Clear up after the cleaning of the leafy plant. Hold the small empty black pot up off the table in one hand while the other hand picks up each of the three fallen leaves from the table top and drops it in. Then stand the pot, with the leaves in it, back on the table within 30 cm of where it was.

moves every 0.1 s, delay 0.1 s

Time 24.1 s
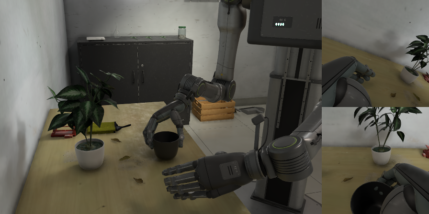C519 R505613481505582443400500491079t518505648i525602649m504601649r485596644l467598630e573594586 L521600416460553575588500547114t518513647i525376648m505376649r485375645l467377622e626548441

R511486469500488500500
R516492455500483500500
R519496447500479500500
R520497444500478500500
R520498444500478500500
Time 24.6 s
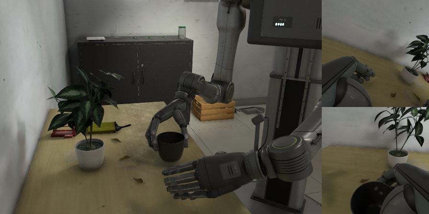C519 R511610466516582445404500472079t518505648i525602649m504601649r485596644l467598630e568594573 L521600416460553575588500547114t518513647i525376648m505376649r485375645l467377622e626548441

R520498444500479500500
R520498444500479500500
R520500447499480500500
R518502452499482500500
R514507463499486500500
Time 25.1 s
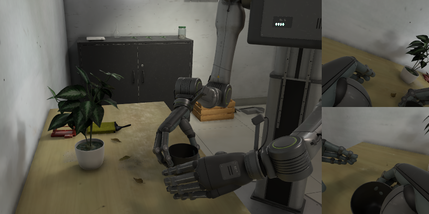C519 R519610444532582452417500445079t518505648i525602649m504601649r485596644l467598630e562592556 L521600416460553575588500547114t518513647i525376648m505376649r485375645l467377622e626548442

R509511477500491500500
R505512490
R502508498
hold
hold
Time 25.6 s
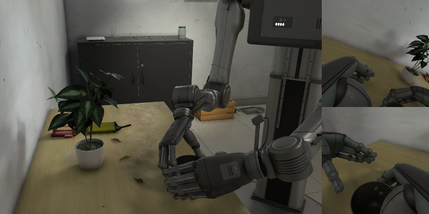C519 R522614436537582456423500436079t518505648i525602649m504601649r485596644l467598630e560591552 L521600416460553575588500547114t518513647i525376648m505376649r485375645l467377622e626548442

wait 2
R501499500t500505500i499497500m501498500
Rt499500500i500499500m500499500
Rt500499500i500501500m500501500r500501500l500501500
hold
Rt501500500i500501500m500501500r500502500l500502500
Rt500499500i500501500m500502500r500502500l500502500
Rt500495500i500506500m500506500r500506500l500505500
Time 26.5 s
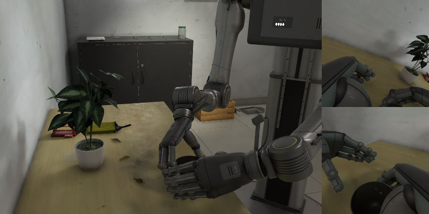C519 R522614436536582456423500437083t518502648i525604649m505603649r485598644l467600630e560591552 L521600416460553575588500547114t518513647i525376648m505376649r485375645l467377622e626548442

Rt500492500i500511500m500510500r500512500l500510499
Rt500491500i500511500m500512500r500516500l500514496
Rt500492500i500510500m500511500r500513500l500513495
Rt500493499m500511500r500515500l500512494
Ri500504500m500508500r500511500l500508496
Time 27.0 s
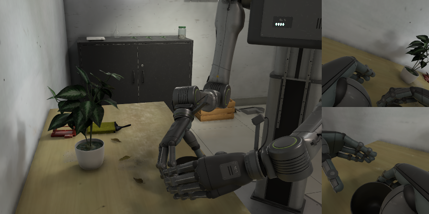C519 R522614436536582456423500437111t518490648i525620649m504619649r485616644l467617626e560591552 L521600416460553575588500547114t518513647i525376648m505376649r485375645l467377622e626548442

Ri500504499
hold
hold
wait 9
R498494502 L505497503
R494484505 L509497505
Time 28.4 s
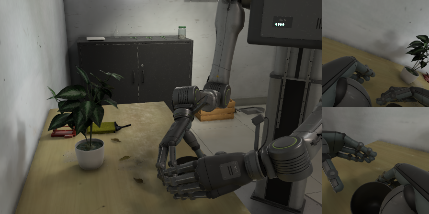C519 R522614436536582456423500437114t518487647i525624648m504625649r485625644l466623622e560591552 L521600416460553575588500547114t518513647i525376648m505376649r485375645l467377622e626548442

R489471510499500500500 L515498508
R486458515 L520497511
R481454519501500501500 L523497512500500500500
R475456521504499504500 L523497512
R469473519508498508500 L518498510
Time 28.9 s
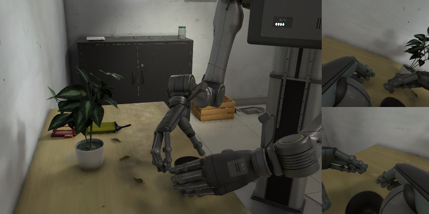C519 R517601441536582456422500437114t518487647i525624648m504625649r485625644l466623622e550589555 L527599419460553574588500547114t518513647i525376648m505376649r485375645l467377622e634561449

R463497514511497512500 L511499506
R461516509513497513500 L505499503
R463524506513498513500
R468522505512498512500
R475517505510498510500
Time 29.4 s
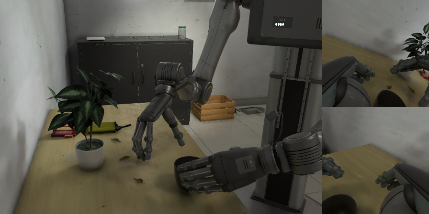C519 R501602446524593470425498434114t518487647i525624648m504625649r485625644l466623622e539586553 L531599421460553575588500547114t518513647i525376648m505375649r485375645l467377622e637564451

R483511504507499507500
R491506503
hold
hold
hold
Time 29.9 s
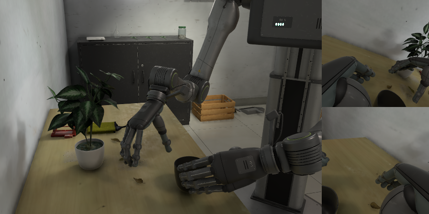C519 R494607448517596478426497433114t518487647i525624648m504625649r485625644l466623622e537585552 L531599421460553575588500547114t518513647i525376648m505376649r485375645l467377622e637564451

hold
hold
hold
L502497501
L503497501
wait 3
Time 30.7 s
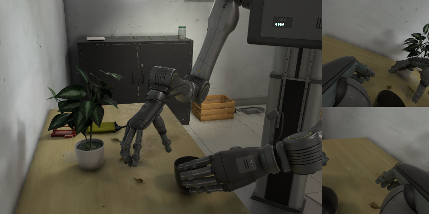C519 R495607448517596478426497433114t518487647i525624648m504625649r485625644l466623622e537585552 L531599421460553575588500547114t518513647i525376648m505376649r485375645l467377622e637564451

hold
Rm500499500
Ri498500500m500484499r500492501l500499501
Ri495500500m501453487r500462497l502479507
Ri494500500m502436459r502429468l506442499
Ri495500500m502450445r503438444l509428468
Rm502477457r502467446l506451444
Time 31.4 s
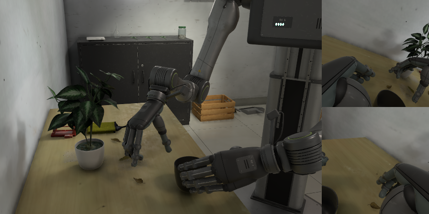C519 R495607448517596478426497433089t518487647i520625648m506563620r486564626l470578627e537585552 L531599421460553575588500547114t518513647i525376648m505376649r485375645l467377622e637564451

Rr501493471l503484457
Rm501499494l500501479
Rm500500498r501500497
Rr501500497l500501496
Rt500506501i500493501r500501496l500500498 L501500502t500499500i500501500m500501500r500501500l500501501
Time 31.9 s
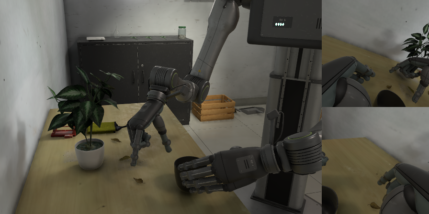C519 R495607448517596478426497433083t518487647i518624648m507552589r488547583l475546573e537585552 L531599421460553575588500547114t518513647i525376648m505376649r485375645l467377622e637564451

Rt500510501i500490501 L498506507t500496501i500505501m500505500r500505500l500503502
Rt500512501i500489501 L494513514t500495501i500505501
Rt500511500i500490500r500500499 L490523523i500502500m500500501r500505500l500503501
Rt500510500i500490500 L487529528t500493501i500502500m500500501r500502500
Rt500510500i500489500 L486530530t500499500i500501500m500501500
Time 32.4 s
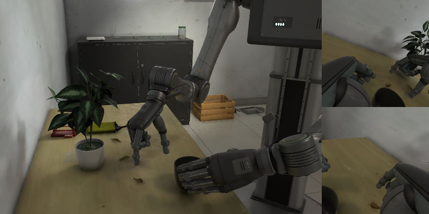C519 R495607448517596478426497433060t518503648i518609649m507552589r488548579l474546571e537585552 L529604426460553575588500547110t518507648i525381649m505378650r485381645l467383625e635565454

Rt500509497i500489494 L487527529t500499500m500499499
Rt500511489i500489488 L490522523t500494501i500504501m500501500
Rt501511483i501491483 L493516518t500501500i500500499m500502500
Rt501508484i501492487 L497509510i500499500m500503500
Rt501507490i501492493 L499503506
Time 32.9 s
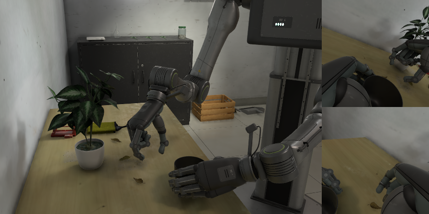C519 R495607448517596478426497433033t519520634i519590633m507552589r488548579l474546571e537585552 L523614436460553575588500547104t518504649i525384649m505381649r485381645l468385626e631565459

Rt501508496i502491498 Li500499500
Rt501510499i501495500
Rt500505501
Rt500501499i501495498m500500499r500500499l500500499
R502499501t500496500i500499500m500500499l501500500 Li500501500r500501500l499502501
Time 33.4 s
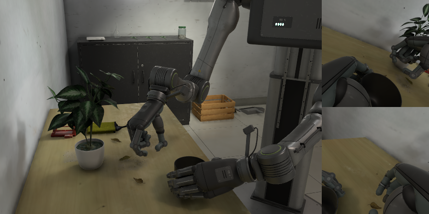C519 R495607448517596478426497433017t520531628i521581630m507552589r488548579l474546571e537585552 L523615437460553575588500547107t518506648i525382649m505381649r485381645l468385626e631565459

R511501501502499503500t500499500i499499500m501500500 Lt500497500i500505500m500504500r500505500l500505502
R521505501505498506500t500501500m500500501 Li500505500m500505500r500505500l500506502
R519508501509497510500t501506498i501494498m500500498r500500498l500500498 Lt500497500i500505500m500505500r500505500l500506502
R506511502512497512500t500502500i500499500m499500500r500500501l500500501 Lt500497500i500505500m500505500r500505500l499504500
R480510503512498512500t500501500i500499500r500500501l500500501 Li500505500m500505500r500505500l499501499
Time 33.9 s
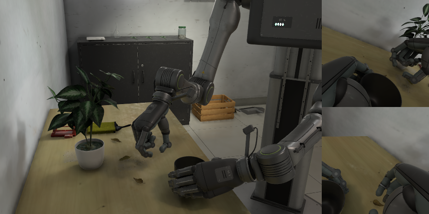C519 R499609449510598484427496431014t520533627i521576628m507552587r488548577l475546570e545587549 L523615437460553575588500547097t518502649i525388649m505387649r485387645l468397631e631565459

R457509504511498510500t500500501i499503501m500500502l500500501 Lt500497500i500505500m500505500r500505500l499499499
R447510504508499508500 Li500505500m500505500r500505500l499497498
R449512504505500506500 Lt500498500i500505500m500505500r500505500l499496498
R464517504503500504500 Lt500498499i500505500m500505500r500505500l499496498
R480519502 Lt500498499i500505500m500505500r500505500l499491498
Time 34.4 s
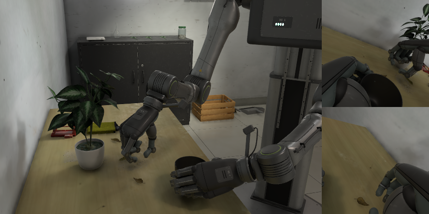C519 R482614450499600497429497429015t520533628i520579629m507552589r488548579l475546571e534582547 L523615436460553575588500547085t518499649i525396649m505395649r485395645l468401632e631565459

R493516501 Lt500502500i501500500m500505500r500505500
R499509501 Li500499500m500505500r500505500
L500492499m500505500r500505500
L498485496t500492500i500503500m500499500r500503500
L493480487t500487500i500505500m500499499
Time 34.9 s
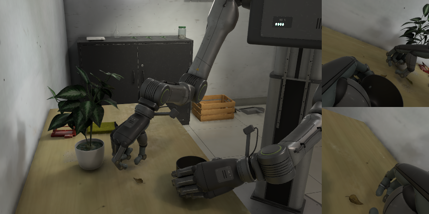C519 R478619451497600498429496429015t520533628i520579629m507552589r488548579l475546571e534582547 L523614436460553575588500547085t518501648i525397649m505401649r485403645l468394630e631565459

L489480478t500485500i500506500m500501499
L485480473t500489500i500506500m500504499r500502500
L485478472t500489501i500508500m500505500l500499500
L488477477r500503500
L492476483
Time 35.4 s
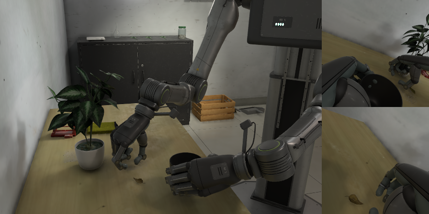C519 R478619451497600498429496429015t520533628i520579629m507552589r488548579l475546571e534582547 L517607427460553575588500547079t518496648i525399649m505399649r485403645l468394630e623551448

L496481491i499506500
L499487496
hold
hold
hold
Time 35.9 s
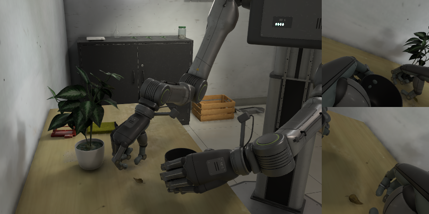C519 R478619451497600498429496429015t520533628i520579629m507552589r488548579l475546571e534582548 L515601423460553575588500547079t518496648i525399649m505400649r485403645l468394630e622547445

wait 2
L504497503
L504496503
Lt499489500i500506500
L504497503
hold
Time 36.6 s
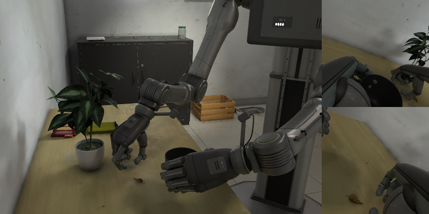C519 R478619451497600498429496429015t520533628i520579629m507552589r488548579l475546571e534582548 L515601423460553575588500547079t518496648i525399649m505400649r485403645l468394630e623549446

L503498502
hold
R502500499
R506505495500502500500
R511512491500504500500
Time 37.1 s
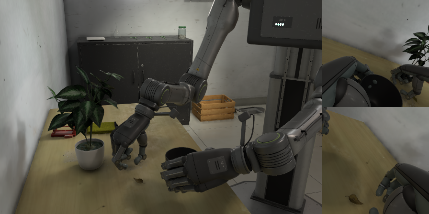C519 R478619451497600498429496429015t520533628i520579629m507552589r488548579l475546571e534582547 L515601424460553575588500547079t518496648i525399649m505400649r485403645l468394630e623549446

R514519489500504500500
R513523489500504500500
R509521493
R505518497
R502511500
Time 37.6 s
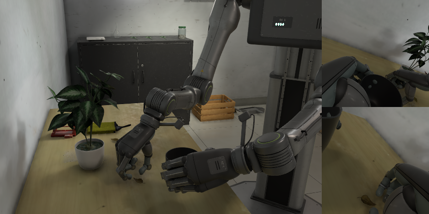C519 R482627447498600498426497433015t520533628i520579629m507552589r488548579l475546571e539583543 L516601423460553575588500547079t518496648i525399649m505400649r485403645l468394630e623549446

hold
hold
Rt500499501
Ri500499501
hold
Rt500503501i500497501
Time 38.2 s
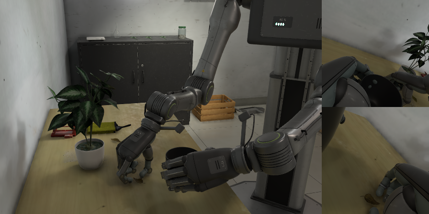C519 R482629447497600497426496433014t520533627i520579629m507552589r488548579l475546571e540583543 L516601424460553575588500547079t518496648i525399649m505400649r485403645l468394630e623549446

Rt500504501i500495501
hold
Ri501495500
Ri501495500
Rt501502500i501495500
Rt501502501i500496501
